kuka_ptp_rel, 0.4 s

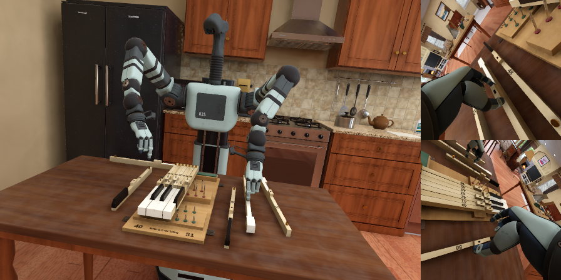R joints 142 25 9 111 -6 -10 -56, 512 -177 127, 0 1 -100, 71 70 0, 43, tips 12 1 104, 13 77 105, 6 36 62, -8 33 56. L joints 125 23 23 106 25 18 -14, 558 212 45, 1 0 -100, -100 -5 -1, 19, tips 12 -17 104, 13 -60 105, 6 -37 57, -9 -31 53. Torso joints 687. Base. Camera 1372 159 410, -97 -11 -23, -14 99 10

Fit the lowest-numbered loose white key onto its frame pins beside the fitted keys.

R: PTP_REL {A1 -0.17, A2 -0.04, A3 0.05, A4 -0.24, A5 -0.01, A6 -0.13, A7 0.04}
R: GRIP(42.3)
L: PTP_REL {A1 10.40, A2 -1.09, A3 3.68, A4 1.28, A5 6.48, A6 -9.54, A7 2.94}
L: GRIP(3.6)
